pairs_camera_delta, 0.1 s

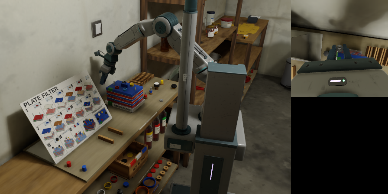R -249 -92 1569, -36 77 53, 29 -45 85, 22. Base. Camera 833, 0 -88 -48

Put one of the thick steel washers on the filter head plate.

position x=+40 y=-27 z=+12 rotation rx=+0.5 ry=+3.1 rz=+2.2 grip=-22 | base forward=+0 left=+0 turn_left=+0.0
